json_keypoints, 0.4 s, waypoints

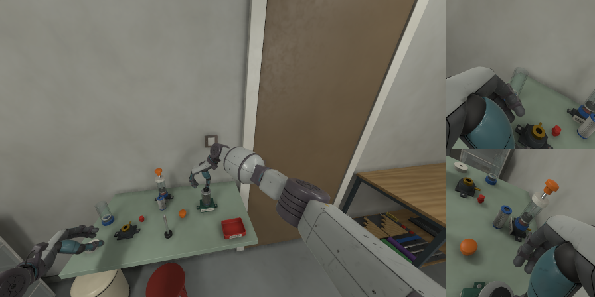R 848 164 146, -1 0 -100, 19 98 0, 45, tips 17 23 153, 34 88 154, 9 88 154. L 517 526 139, 63 -44 -64, -58 -81 -1, 53, tips 22 -22 153, 30 -95 154, 6 -95 154. Camera 152 3 707, 91 4 -42, 4 -100 0
{"right": {"points": [849.7, 164.7, 266.2, 842.2, 132.7, 146.3, 854.6, 196.2, 146.0], "thumb": [17.4, 22.8, 153.3], "index": [33.6, 88.2, 154.4], "middle": [8.8, 87.6, 154.1]}, "left": {"points": [441.1, 579.6, 215.2, 495.4, 496.6, 138.5, 537.9, 555.8, 139.2], "thumb": [21.7, -21.7, 153.2], "index": [29.7, -94.6, 154.5], "middle": [5.7, -95.2, 154.4]}}

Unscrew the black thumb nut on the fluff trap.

{"right": {"points": [815.0, 171.1, 265.8, 809.0, 144.7, 145.8, 819.5, 197.4, 145.7], "thumb": [23.8, 33.8, 152.3], "index": [33.8, 88.3, 154.3], "middle": [8.8, 87.5, 154.1]}, "left": {"points": [440.1, 581.2, 215.0, 494.6, 498.2, 138.5, 537.0, 557.2, 139.1], "thumb": [21.8, -21.8, 153.2], "index": [29.7, -94.9, 154.5], "middle": [5.7, -95.1, 154.5]}}
